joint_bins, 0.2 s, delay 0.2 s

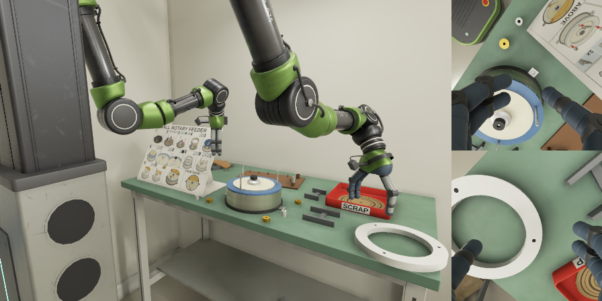R joints 14 24 62 -37 -99 -73, 557 -408 106, 1 2 -100, 55 83 2, 100, tips 0 -59 145, 12 58 147, -12 58 147. L joints -16 8 100 -29 -82 -132, 547 141 194, -3 -2 -100, 82 57 -3, 34, tips 0 26 145, 12 -25 147, -12 -25 147. Torso joints 826. Base. Camera -270 -506 409, 79 58 -20, 59 -80 -1

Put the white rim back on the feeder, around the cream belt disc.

141 117 141 149 178 52 203 128 128 128 128 128 128 128 128 128 148 121 136 137 135 109 67 128 128 128 128 128 128 128 128 128 128 128 128 128
